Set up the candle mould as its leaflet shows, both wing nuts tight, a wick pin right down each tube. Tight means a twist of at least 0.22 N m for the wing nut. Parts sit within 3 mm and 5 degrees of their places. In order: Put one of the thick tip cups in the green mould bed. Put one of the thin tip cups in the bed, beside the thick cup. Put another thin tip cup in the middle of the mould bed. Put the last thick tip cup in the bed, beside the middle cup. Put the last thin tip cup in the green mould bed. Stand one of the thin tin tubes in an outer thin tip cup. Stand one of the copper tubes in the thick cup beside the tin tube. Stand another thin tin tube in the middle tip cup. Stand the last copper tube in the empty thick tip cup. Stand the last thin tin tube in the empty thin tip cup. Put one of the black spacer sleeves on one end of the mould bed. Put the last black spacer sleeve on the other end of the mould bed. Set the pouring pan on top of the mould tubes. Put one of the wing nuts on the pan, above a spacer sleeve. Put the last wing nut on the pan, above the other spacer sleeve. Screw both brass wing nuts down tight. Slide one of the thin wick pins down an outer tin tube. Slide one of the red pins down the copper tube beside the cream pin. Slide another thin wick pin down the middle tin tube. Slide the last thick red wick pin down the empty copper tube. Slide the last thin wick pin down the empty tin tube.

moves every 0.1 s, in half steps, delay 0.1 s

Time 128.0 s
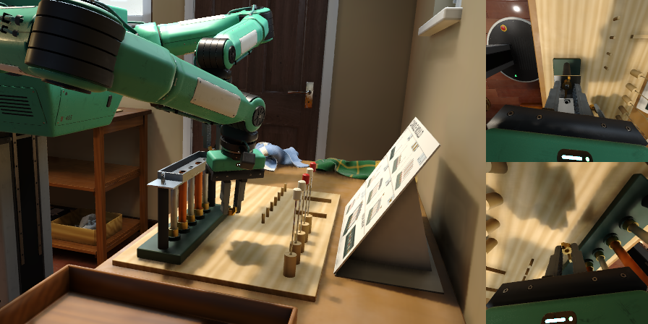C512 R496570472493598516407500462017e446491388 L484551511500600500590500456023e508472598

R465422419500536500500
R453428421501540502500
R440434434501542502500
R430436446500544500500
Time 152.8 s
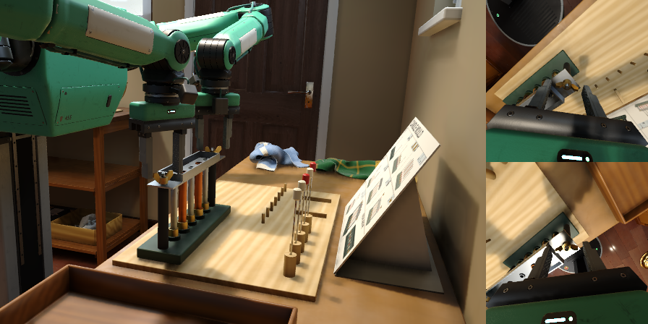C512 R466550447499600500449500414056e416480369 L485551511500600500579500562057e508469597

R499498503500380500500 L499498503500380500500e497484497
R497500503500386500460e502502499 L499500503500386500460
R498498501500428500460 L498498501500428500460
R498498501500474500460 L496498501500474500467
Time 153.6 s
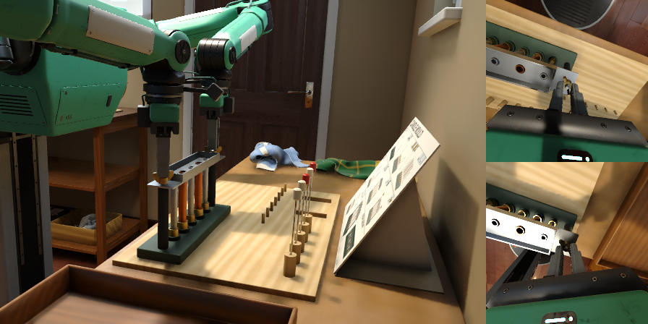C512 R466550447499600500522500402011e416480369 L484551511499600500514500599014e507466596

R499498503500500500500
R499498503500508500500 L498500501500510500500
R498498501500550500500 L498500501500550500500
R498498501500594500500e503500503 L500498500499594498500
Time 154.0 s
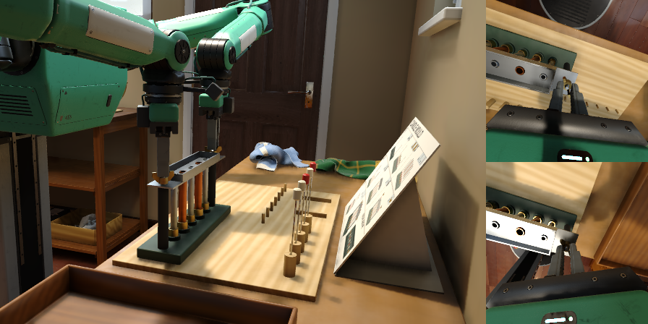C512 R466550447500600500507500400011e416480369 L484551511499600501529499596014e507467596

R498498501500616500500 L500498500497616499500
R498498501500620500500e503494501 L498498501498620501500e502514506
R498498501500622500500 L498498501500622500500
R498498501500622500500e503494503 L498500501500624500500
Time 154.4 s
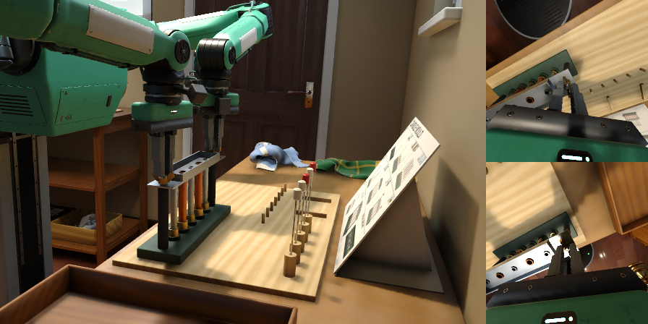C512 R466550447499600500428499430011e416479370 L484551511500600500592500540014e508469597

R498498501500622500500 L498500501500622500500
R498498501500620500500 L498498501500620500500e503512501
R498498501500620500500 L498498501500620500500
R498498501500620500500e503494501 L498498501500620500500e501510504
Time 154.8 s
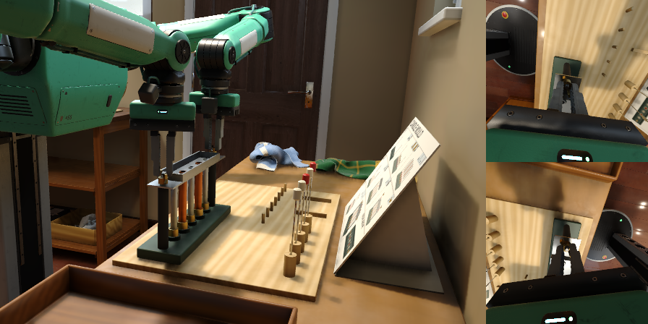C512 R466550447499600500401499513011e416479370 L484551511500600501588501453014e509472598

R496498501500622500500 L499500503500622500500
R497498503500622500500 L499498503500622500500e502510506
R497498503500620500500 L498498501500620500500
R499498503498606501500e504494501 L498498501500606500500
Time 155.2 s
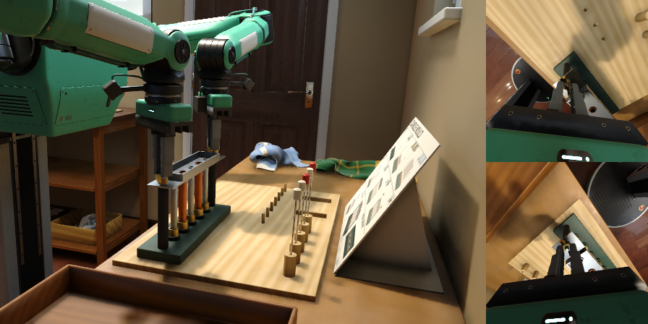C512 R466550447499600501448499586012e416478370 L484551511500600501518501402014e509474598

R498498501500522500500 L498500501500522500500
R498498501500432500540 L500500500500432500540e499492498
R496498501500388500540e503502501 L498498501500388500540
R499498503500378500531 L499498503500378500540
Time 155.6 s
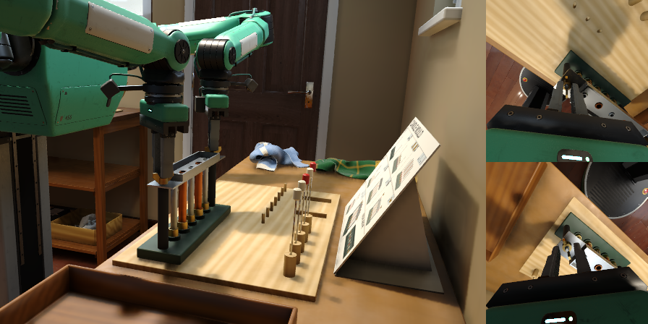C512 R466550447499600500428499569047e416478370 L485551511500600501543501410037e509473598

R499498503500380500500 L499498503497380499520
R499500503500380500500e503502501 L499498503499380498500e499492498
R499498503499380498500 L498498501500380500500
R498498501499378498500 L498498501500378500500e499488496
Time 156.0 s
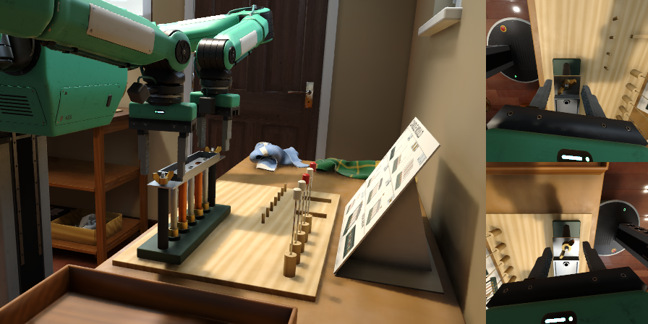C512 R466550447499600500401499487056e416479370 L485551511500600500597500476057e508472598

R498498501500378500500 L497500503500378500500
R499498503500380500500e503502501 L496498501498380501500
R499498503500380500500 L498498501498380501500e497488497
R499498503500380500500 L499498503500380500500
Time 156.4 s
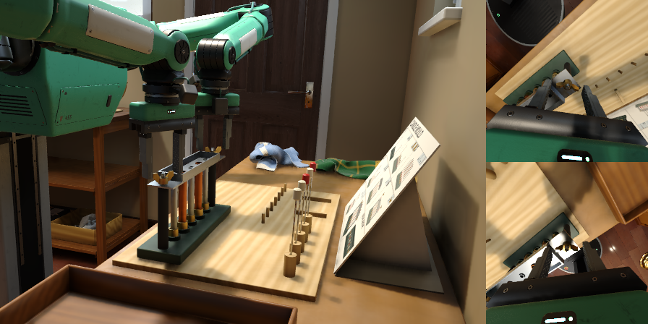C512 R466550447499600500448500415056e416479370 L484551511499600500579501561057e508469597

R498498501500378500500 L499498503500378500500
R498500501500388500460e503502501 L498500501500388500460e498490494
R498498501500428500460 L498498501500428500460
R498498501500474500460 L499498503500472500471
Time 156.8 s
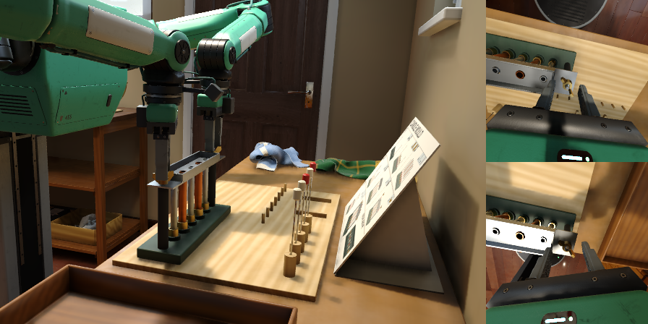C512 R466550447499600501520501402031e416480369 L484551511499600500516500599021e507466597

hold
hold
hold
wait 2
R499498503500550500500 L498498501500550500500
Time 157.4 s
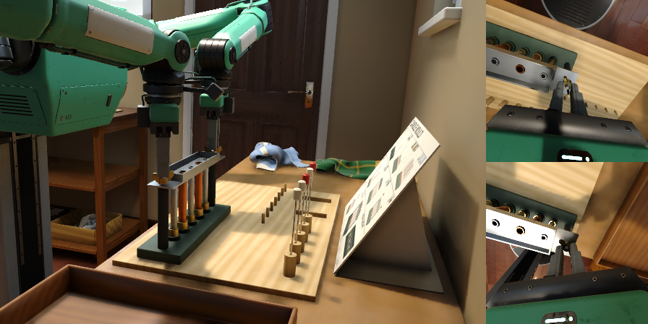C512 R466550447499600501522501402013e416480369 L484551511499600500514500599013e507467597

R499498503498598501500 L498498501500600500500
R499498503498618501500e503496503 L498498501499620498500e504514501
R499498503500622500500 L498498501499622498500
R498498501500622500500e501494502 L498498501500622500500e503512501
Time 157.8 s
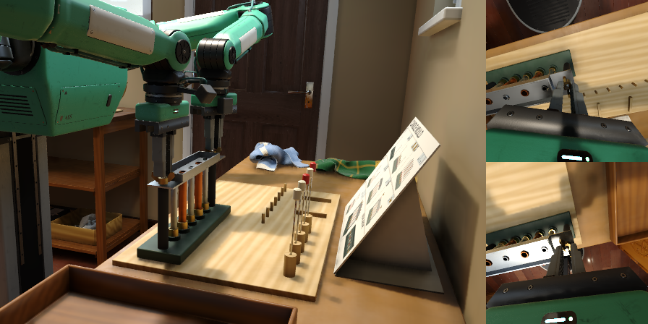C512 R466550447499600500445500416014e416480370 L484551511500600501581500559014e508469597

R498498501500622500500 L498498501500622500500
R498498501500620500500 L498498501500620500500e503514503
R498498501500622500500 L498498501500622500500
R498498501500622500500e503494503 L498498501500622500500e501510504
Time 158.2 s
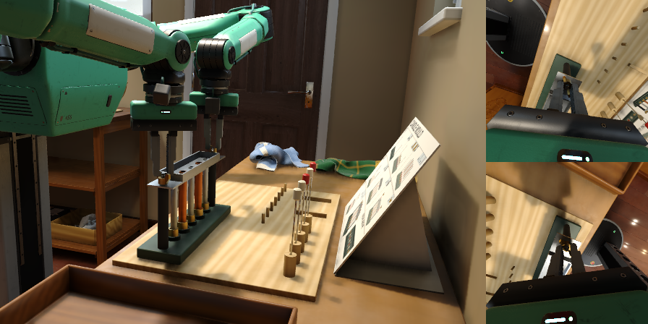C512 R466550447499600501400499490014e416479370 L484551511500600501596500473014e509472598

R498498501498622501500 L499500503500622500500
R496498501498622501500 L499500503500622500500e501510504
R497498503500620500500 L499500503500620500500
R497498503500622500500e503494503 L498498501500622500500
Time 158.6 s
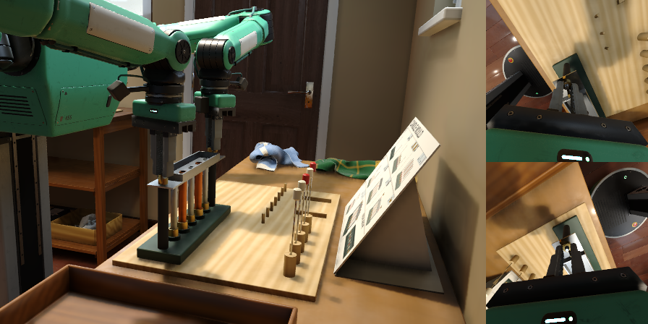C512 R466550447499600500430499572014e416478370 L484551511500600500540500408014e509474598

R499498503500606500500 L498498501500606500500
R499498503500522500500 L498498501500522500500
R498498501500432500540 L498500501500432500540e500492500
R498498501499386498540 L498500501500386500540
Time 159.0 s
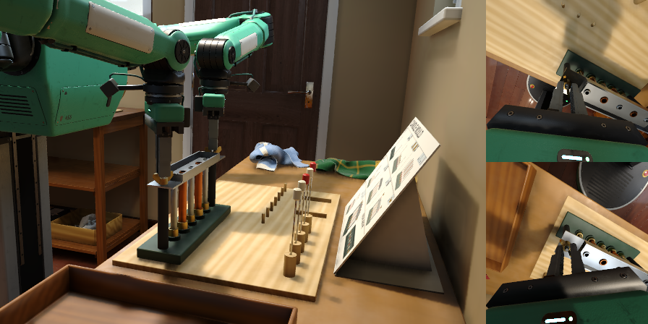C512 R466550447499600501445499583019e416478370 L484551511500600500522500402016e509474598

R498498501499380498537e503498503 L499498503500380500540
R497500503500378500500 L499498503500378500500
R499498503500380500500 L499498503498380501500e497490499
R499498503500378500500 L498498501498378501500
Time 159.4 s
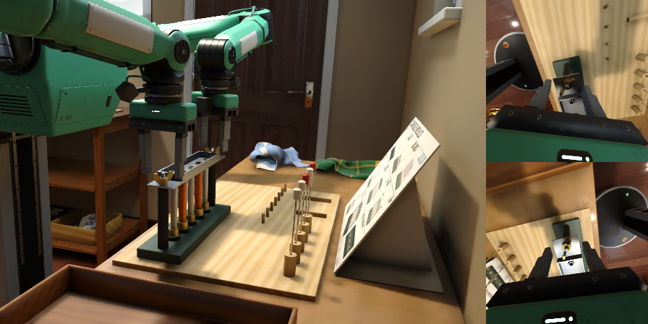C512 R466551447499600500400499510056e416478370 L485551511499600500590501455056e509472598

R498498501500378500500 L498498501500378500500
R498498501500380500500e503502501 L498500501500380500500e498490494
R498498501500380500500 L498498501500378500500
R499498503499378498500e503500501 L499498503500378500500
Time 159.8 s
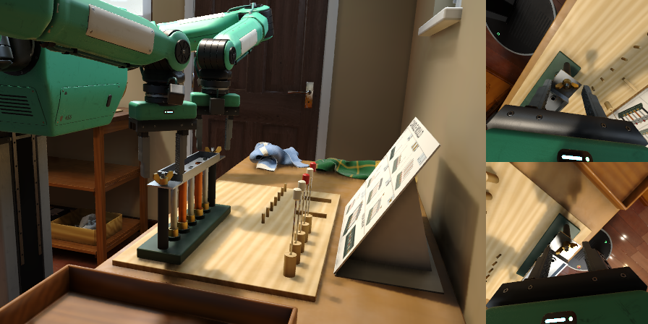C512 R466550447499600500431499428056e416479370 L484551511499600500590501543056e508470597

R499498503500380500500 L499498503500380500500
R499498503500378500500 L499498503500378500500e496484495
R498500501500386500460 L499500503500388500460
R498498501500428500460 L498498501500428500460
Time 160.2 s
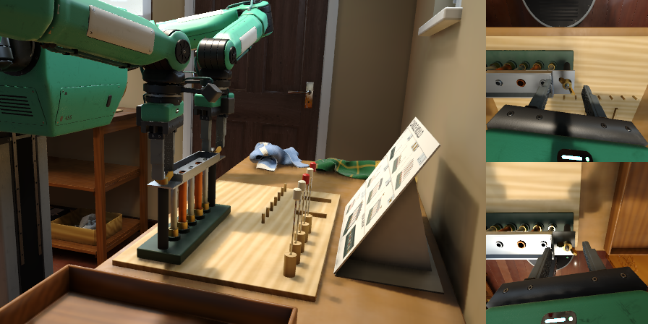C512 R466551447499600500511500401055e416480369 L485551511499600500525500597053e507467597

R498498501500474500460e503494503 L496498501500474500460
R499498503500496500481
hold
R499498503500502500497
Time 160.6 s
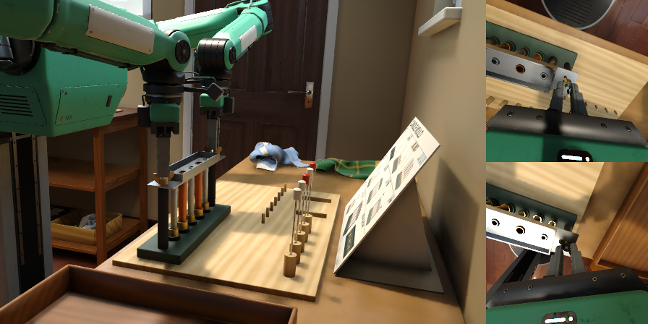C512 R466550447499600500523501403014e416480370 L484551511499600500514500599013e507467597

R499498503500510500500 L499498503500508500500
R499498503500550500500 L499498503500550500500
R498498501500594500500 L498500501500596500500
R498498501500616500500e501498502 L498500501499616498500e503510503
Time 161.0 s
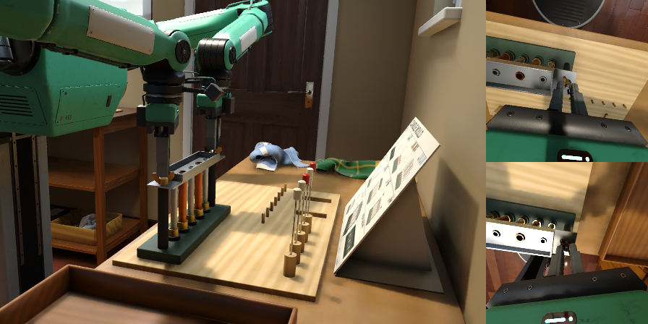C512 R466550447499600501487500401012e416480369 L484551511499600501548500588014e508468597

R498498501500620500500 L498498501499620498500
R498498501500620500500 L498498501500620500500
R498498501500622500500e503496503 L498498501500622500500e503516503
R498498501498622501500 L498498501500622500500
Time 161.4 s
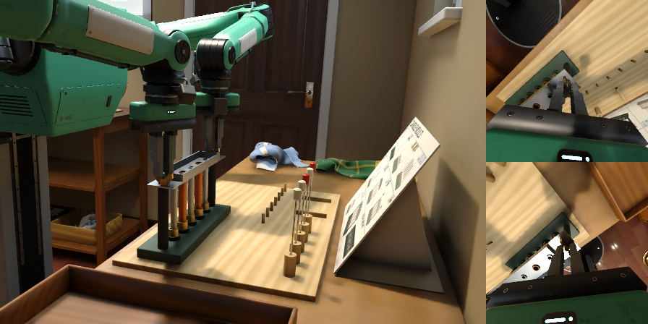C512 R466550447499600501415500448012e416479369 L484551511500600501598500518014e508471597

R498498501498622501500 L498498501500622500500e503512503
R498498501500622500500 L498500501500622500500
R498498501500622500500e501494502 L498500501500622500500e502508506
R496498501500620500500 L498498501500620500500
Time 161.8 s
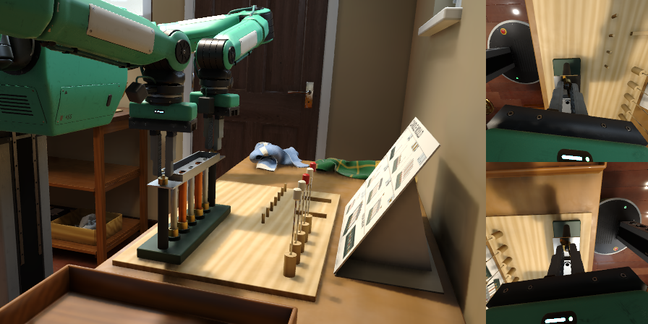C512 R466550447499600501406499534012e416479370 L484551511500600500576500434014e509473598

R497498503500622500500 L499498503500622500500
R497498503500622500500e505496502 L499498503500622500500e501512502
R499498503498606501500 L498498501500604500500
R499498503498520501500 L498498501500520500500
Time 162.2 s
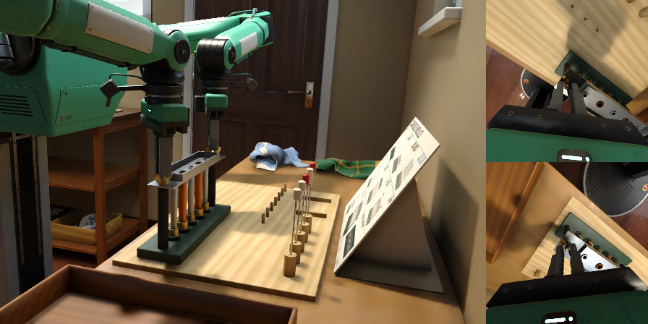C512 R466550447499600500465499593012e416478370 L484551511500600500500500400014e509475599

R498498501500432500540e503502501 L498498501500432500540e499496498
R498498501500388500540 L498498501500388500540
R496498501500380500540 L498500501500380500537e499490498
R497500503500378500520 L499500503500378500500
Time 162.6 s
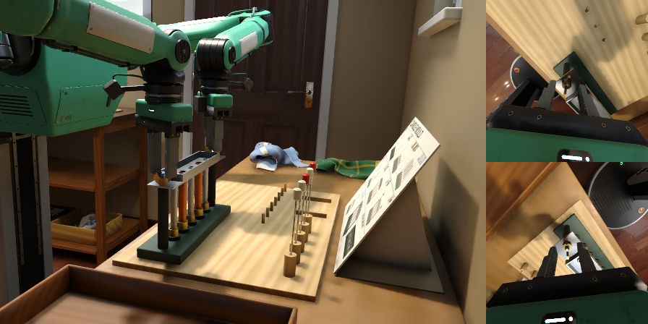C512 R466550447499600500414499552052e416478370 L484551511500600501562501421056e509473598

R499498503502378499500e500502500 L499498503500380500500
R499498503502378499500 L499498503500380500500
R500498500499380498500 L498498501499378498500e499488496
R498498501499380498500 L498498501499378498500
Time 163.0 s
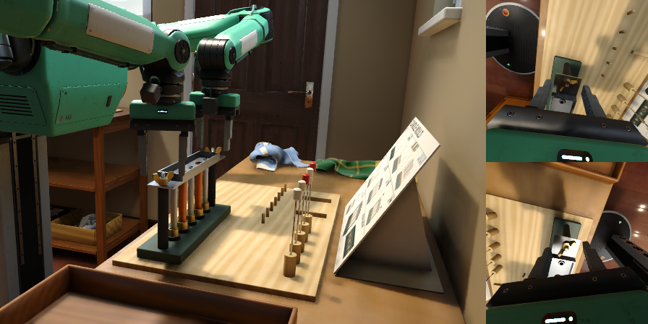C512 R466551447499600500406500465056e416479369 L485551511500600501600500499056e508471597

R498498501500380500500e503500501 L498498501498380501500e497490497
R499500503500378500500 L499498503498380501500
R499498503500378500500 L499498503500378500500
R499498503500378500500e503502501 L499500503500378500500e498486494
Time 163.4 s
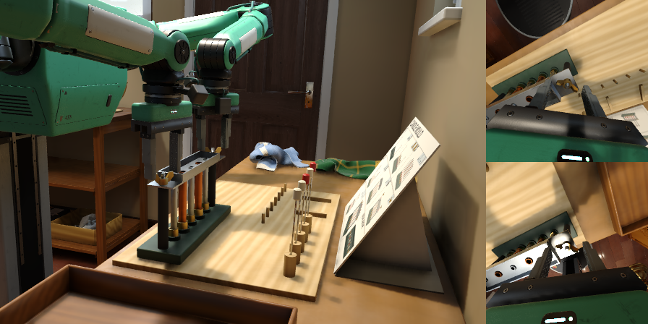C512 R466550447499600501469500405056e416480369 L485551511500600500563500577056e508469597

R498498501500388500460 L498500501500386500460
R498498501500428500460 L496498501500428500460
R498498501500474500467 L499498503500476500463
R499498503 L499498503
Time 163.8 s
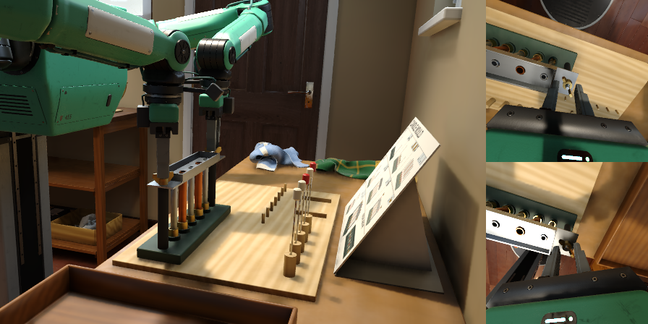C512 R466550447499600501522501403014e416480369 L484551511499600500514500599013e507467597

hold
L498498501500500500500
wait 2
R499502503500548500500 L498502501500548500500
R499504503498598501500e505498502 L498504501499598498500e504516501
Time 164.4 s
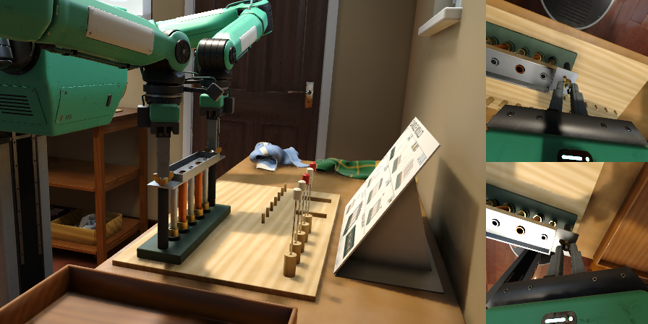C512 R466550447499600501519501402014e416480369 L484551511499600501517499598014e508468597

R496504501498618501500 L498504501500618500500
R498502501500618500500e501496502 L498502501500618500500e503512503
R498500501500616500500 L498502501498616501500
R498500501500618500500 L498500501498620501500
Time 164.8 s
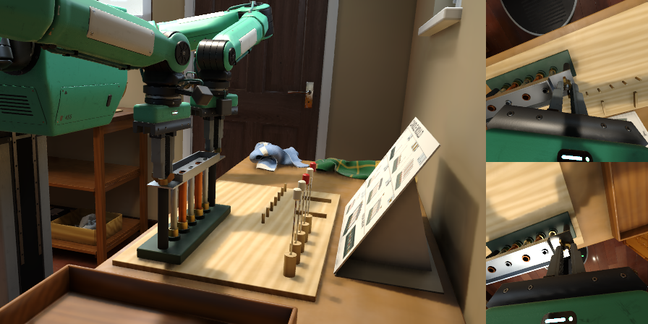C512 R466551447499600500439500421014e417480370 L484552511500600501586500552014e508470597

R498498501500618500500e503498501 L498500501500618500500e502512499
R498498501500620500500 L498498501500618500500
R498498501500618500500 L498498501500616500500
R498498501500616500500e503496501 L498498501500616500500e501508502
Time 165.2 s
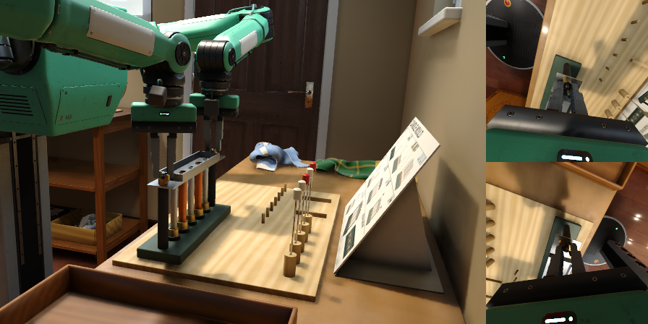C512 R466551447499600500400499497014e416480369 L484552511499600500594501467014e509473598

R498498501500616500500 L499498503500616500500
R498498501498616501500 L499498503500616500500
R496498501498606501500e503496503 L499498503500606500500e502508499
R497498503500590500497 L498498501500590500500
